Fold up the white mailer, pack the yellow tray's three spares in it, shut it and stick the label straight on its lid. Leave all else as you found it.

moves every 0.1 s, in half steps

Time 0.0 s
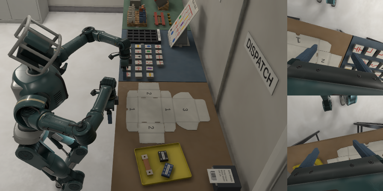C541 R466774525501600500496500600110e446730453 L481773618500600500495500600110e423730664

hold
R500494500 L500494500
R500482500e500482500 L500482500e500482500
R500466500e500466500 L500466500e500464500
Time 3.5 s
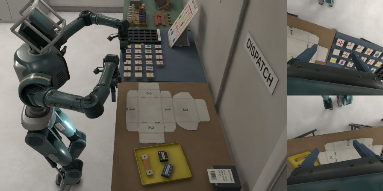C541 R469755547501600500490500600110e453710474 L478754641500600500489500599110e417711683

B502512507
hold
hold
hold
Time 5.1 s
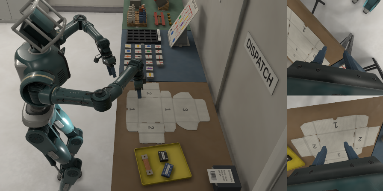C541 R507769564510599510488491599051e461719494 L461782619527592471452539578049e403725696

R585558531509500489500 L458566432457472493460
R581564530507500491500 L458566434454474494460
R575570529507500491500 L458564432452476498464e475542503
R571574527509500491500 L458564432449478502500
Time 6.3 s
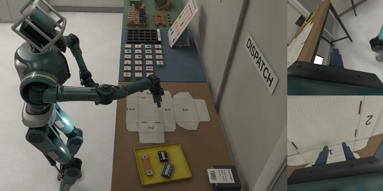C541 R535795574521596520486482597044e461734522 L439813587542545421429571503000e384759692

hold
R500506500
R500524502
R500536502
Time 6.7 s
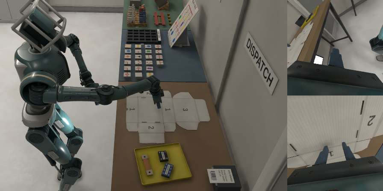C541 R535798574521596520486482597044e460736523 L439813587542545421430571503000e384759692

R500530500
R500520500
R498516500
R500514500
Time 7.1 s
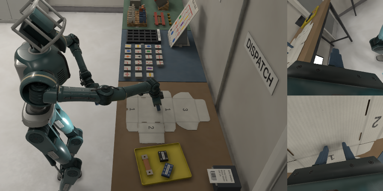C541 R535802574522595520486482597044e460738525 L439813587542545421430571503000e384759692

R500514500
hold
hold
R474510499500500504500
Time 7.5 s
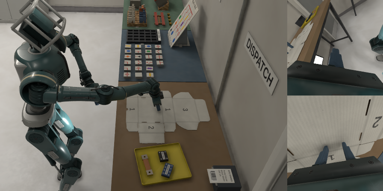C541 R535802574522596520486483598044e459738526 L439813587542545421430571503000e384759692

R448510498
R430510495501500506500
R422510495501502510500
R422510495501502510500
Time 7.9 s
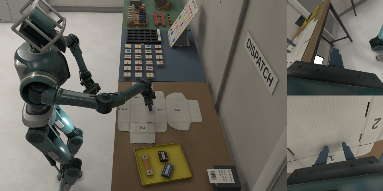C541 R521802574519596519487483598044e461738509 L439813587542545421430571503000e384759692

R424510495501502510500
R422510495501502510500
R422510495499502510500
R422510495499502510500
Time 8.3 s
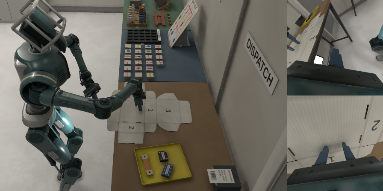C541 R505802573515597518489483598044e460737499 L439813587542545421430571503000e384759692

R422508495501502510500
R422508495501502510500
R424508495499502508500
R444508495499502508500
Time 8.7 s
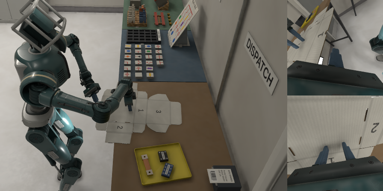C541 R490802572511598518490483598044e459737493 L439813587542545421430571503000e384759692

R472508497
hold
hold
hold
hold
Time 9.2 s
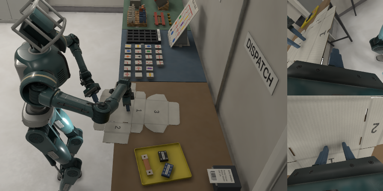C541 R488802572509598518491483598044e459737492 L439813587542545421430571503000e384759692

Le494506499
Re500496500 Le486512496
Le480514496
Le479514493
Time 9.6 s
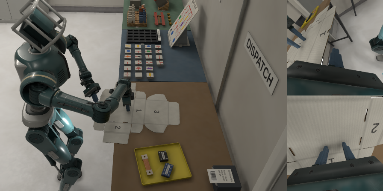C541 R488802572509598518491483598044e459737492 L439813587542545421429571503000e381761691

Le477516493
L502500500e475518491
Le471522488
Le467524486
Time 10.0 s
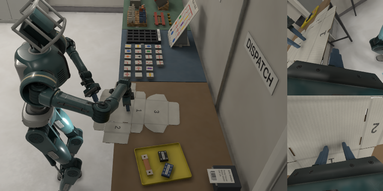C541 R488802572509598518491483598044e459736492 L439813587542546421429571504000e376765689

Le468524484
hold
hold
hold
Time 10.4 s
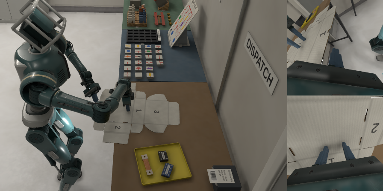C541 R488802572509598518491483598044e459736492 L439813587542546421429571504000e372768687

R498510500490500499500
R498514500480502498500 L504498500
R498518500474504499500 L517490508500504500500
R498518500476502499500 L533478514500508502500
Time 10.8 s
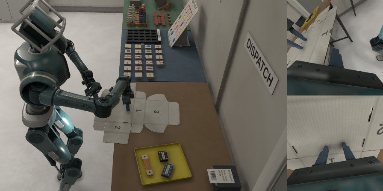C541 R488803572511599503492498600044e461735499 L442811588540546421430571505000e374767688

R498516500486502500500 L531456512501504508500
L522436503504500515500
L531430498505498525500
L545438495506496535500
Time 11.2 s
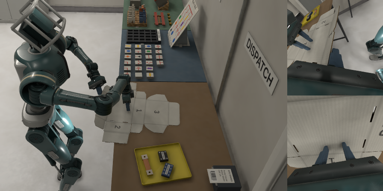C541 R489803572511599500494501600044e461734502 L447798589532554422420559507000e381763690

L557450493507498541500
R496516498 L561460493507498545500
L565474494507498545500
L571492493509498543500
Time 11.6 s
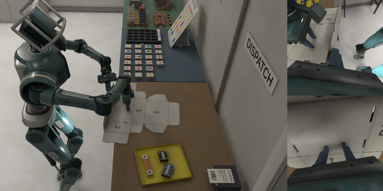C541 R489803572511599500494501600044e461734502 L460792588513566426404528508000e399765684

L573512493509498539500
L563520500506498533512
L516496530502498520500
L472470563497498508529
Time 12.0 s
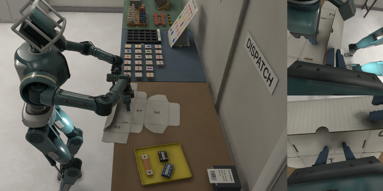C541 R489804572511599500494500600044e461734502 L466792591498569428401507509012e411764677

L440476579491498505500
L422494575487498506531
L426508565485500506500
L435514556485500508532
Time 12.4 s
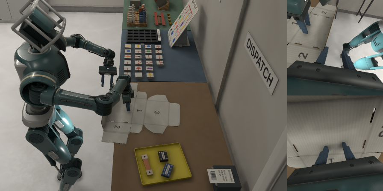C541 R489804572511599500494501600044e461734502 L451791607496562422400504508048e393759690

L448518546485500508500
L461518536485500506500
L479512520489500505500
L493506507
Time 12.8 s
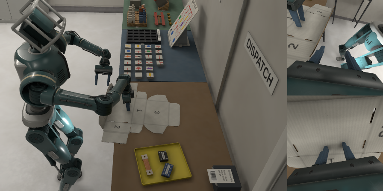C541 R489804572511599500494501600044e461734502 L444793613494554416400501508066e382755695

hold
hold
hold
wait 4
L527502497498504500500
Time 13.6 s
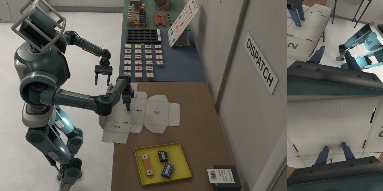C541 R489804572511599500494501600044e461734502 L444794613493554416400500508066e382755695

L553502496496508502500
L561502491490506503500
L556502485486502502500
L546502467480500502500
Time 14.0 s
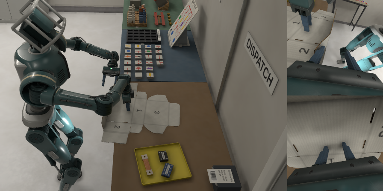C541 R489804572511599500494501600044e461734502 L457794611489546412401500512066e392763688

L534500452476500501500
L519500442473498503500
L506502438473498503500
L491502439473494503500
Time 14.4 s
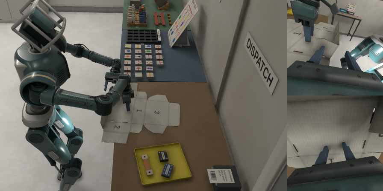C541 R489804572511599500494501600044e461734502 L460794598490527404401500511066e397772680

L488500446475490503464
L508498467484494502500
L530496488
L526496499
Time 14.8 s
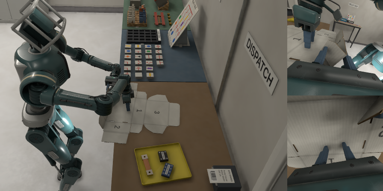C541 R489804572511599500494501600044e461734502 L462793592493517402400500507045e397777675

hold
L502500500
L502500500500498500490
L502500500500498500490
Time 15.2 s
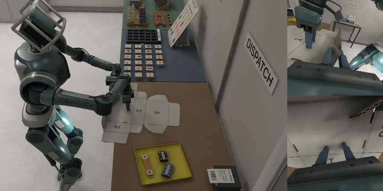C541 R489804572511599500494501600044e461734502 L463793592494517402400500507021e397777674

L502502500500500500490
L502502500500500500490
L502502500500500500487
hold
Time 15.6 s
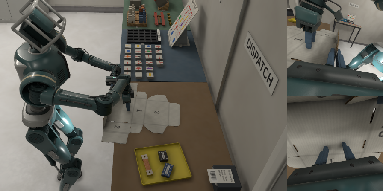C541 R489804572511599500494501600044e461734502 L462793592493517402400500507006e397777674

hold
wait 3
R495494495
R495474489498502504526
R501466462502522514500
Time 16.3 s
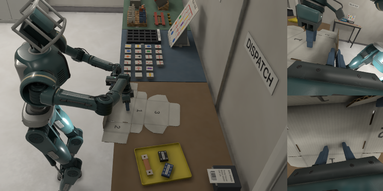C541 R488801571510599499494501600044e461733501 L463793592493517402400500507006e397777674

R501472428509546525500 L498502500
R502476414511556529500 L493502493502494500500
R502474418510556531500 L484502486502488500500
R501472426510556531500 L482504486500486498500
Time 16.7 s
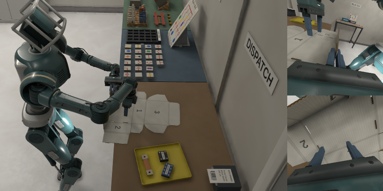C541 R488795555490599507533496594070e458733485 L461793591498518402400501502006e394777676

R505472430510556531500 L483504490498488496500
R510472437511556529500 L485506492499492494500
R511472443511556529500 L487508494499496490500
R512474451510556531500 L489510495499496488500
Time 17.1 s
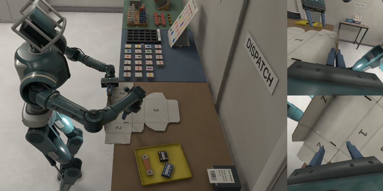C541 R490788540474594524570501572070e452733473 L458794589506517402400507495006e388778677

R517474456510556531500 L491510495499496488500
R523474462510556531500 L490510497499498488500
R524476467512556532500 L492512497502500486500
R527478473512554530500 L494512499502502486500
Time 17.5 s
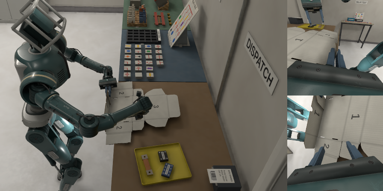C541 R494783532468583545592516536070e448734467 L456795588510516402402518493006e385779677

R533480476512554530500 L494512499502502486500
R536482482514554532500 L494512499499500488500
R538484485514554532500e497504494 L494512499499500488500
R544486487516554532500e497504496 L496512500502500486500
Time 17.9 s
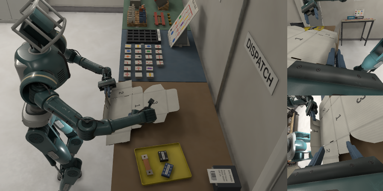C541 R502778527473569567593537500070e446735465 L455797588511515402404529493006e382781676

R548486488518554530500 L496510500502500486500
R550490488518552530500 L498512500502500486500
R550492488520552531500 L498512500500500486500
R552492488522552531500 L498512500500500486500
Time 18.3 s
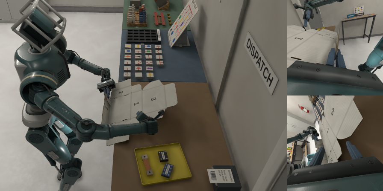C541 R512776524489553584575560472070e445738464 L454799588513514402408540494006e380782674

R555492482524552531500 L498510500501500488500
R555492477527550529500 L498512500501500488500
R550494474525546527500 L498512500502500486500
R530498482516530516500 L500508500501500492500
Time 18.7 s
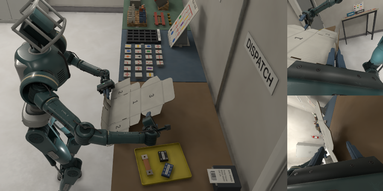C541 R524774519513535593546581463070e443742463 L454801588514513402413549494006e378783673

R511500495505510505500
hold
hold
R495496538500500496475
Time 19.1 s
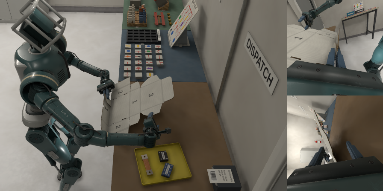C541 R525774519516533593542583463070e442743463 L454801588514513402414550494006e378784673

R491490575501502492500
R489488591499502490500
R490490581499502490460
R494494550501500494460
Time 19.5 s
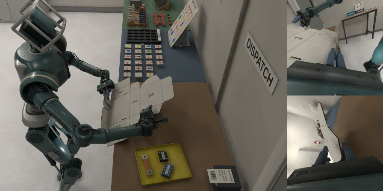C541 R523771536520532593547580462042e442744462 L454801588514513402414550494006e378784673

R498498516500500498460
R500498502500500500467
hold
hold
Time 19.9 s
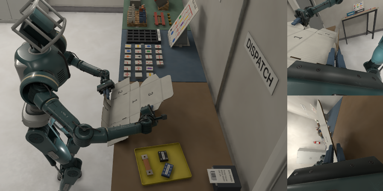C541 R523771538520532593548579463007e442744462 L454801588514513402414550494006e378784673

hold
R502502498
R500500498500500496500 L500502500500500502500
R494494499502500484500 L502496500499500510500
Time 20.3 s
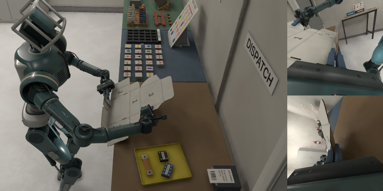C541 R523771538520531593549579463002e442744462 L454801588514513402414550494006e378783673

R488488499503498472500 L504492498500500520500
R482484500504498468500 L504488498499500524500
R478486499504496466500e475506477 L504486500499500522500
R474488501504496466500 L506486501499500522500
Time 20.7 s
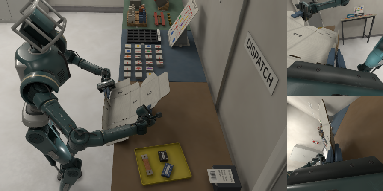C541 R520768538524525594564569465002e437746458 L455799588512515402407537494006e381781675

R472492501504494468500 L508486499499500522500
R468496502502494468500 L508484497499498522500
R463500504502492466500 L510484497497498522500
R459504505500490468500 L512484497498498520500
